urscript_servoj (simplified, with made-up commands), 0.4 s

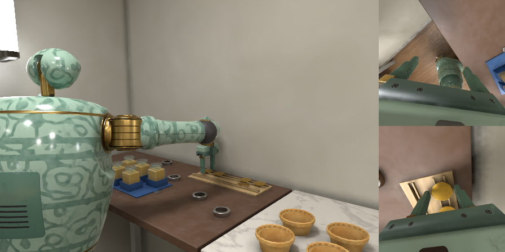R joints 90 54 -82 58 118 -104 -14, 580 -485 28, 1 1 -100, 77 -64 0, 60. L joints 91 48 -65 107 144 -140 113, 481 236 154, 0 -1 -100, 0 -100 1, 110. Torso joints 272. Base. Camera -772 -491 435, 99 7 -14, 6 -100 -2
right: servoj([1.5738, 0.9392, -1.4394, 1.0124, 2.0606, -1.8106, -0.2463])
right: rq_move(117)
left: servoj([1.5949, 0.8296, -1.1343, 1.8745, 2.5091, -2.4449, 1.9647])
left: rq_move(0)
set_torso([0.272])
set_base([0.000, 0.000, 0.0000])

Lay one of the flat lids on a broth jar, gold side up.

right: servoj([1.5742, 0.9398, -1.4388, 1.0112, 2.0615, -1.8124, -0.2473])
right: rq_move(145)
set_base([0.000, 0.000, 0.0005])
